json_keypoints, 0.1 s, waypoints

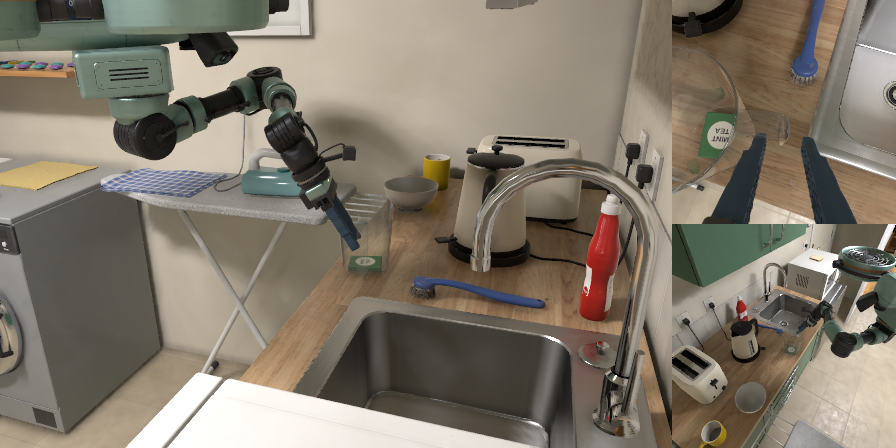R 389 -268 1018, 45 -23 -86, -51 -86 -4, 35. Camera -61 -1167 1447, 39 85 -37, 91 -42 -2
{"arm": {"points": [335.1, -240.2, 1121.8, 403.0, -244.2, 1019.2, 374.9, -291.0, 1017.0]}}

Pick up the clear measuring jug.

{"arm": {"points": [346.6, -246.0, 1098.7, 414.6, -250.8, 996.2, 385.9, -297.2, 993.9]}}
